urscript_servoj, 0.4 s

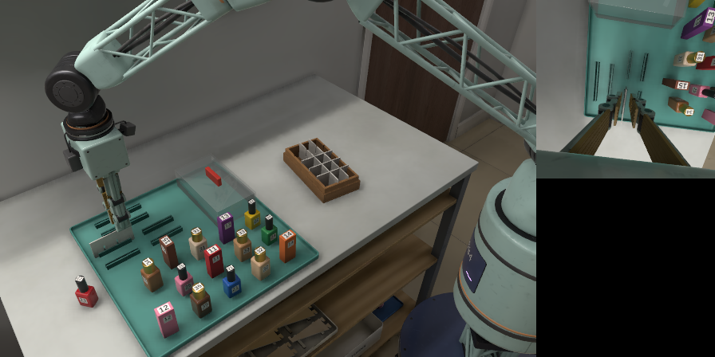R joints -8 50 72 0 58 143, 971 129 89, 0 0 -100, -71 71 0, 20. Torso joints 23. Base. Camera 528 831 827, 11 -76 -64, -99 -13 -2
servoj([-0.1358, 0.8710, 1.2503, 0.0001, 1.0207, 2.4905])
rq_move(226)
set_torso([0.023])
set_base([0.000, 0.000, 0.0000])

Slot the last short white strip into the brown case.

servoj([-0.1337, 0.8887, 1.2733, 0.0012, 0.9777, 2.4867])
set_base([0.000, 0.000, 0.0002])
